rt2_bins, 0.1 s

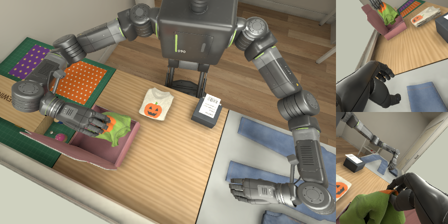R 497 -266 254, 2 40 -92, 16 91 39, 0, tips 17 49 120, 28 57 126, 4 55 125, -13 50 121, -28 53 109. L 602 282 117, 1 -8 -100, -11 99 -8, 47, tips 15 -16 125, 21 -77 126, 4 -78 125, -13 -78 122, -27 -80 110. Base. Camera 613 -1 779, -36 -8 -93, -19 98 -1

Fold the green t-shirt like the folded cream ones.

0 128 143 128 123 139 131 255 128 128 128 128 128 128 128 128 128 128 128 128 128 128 128 128 128 128 128 128 128 130 128 128 128 128 128 128 128 128 128 128 128 128 128 128 128 128 128 128
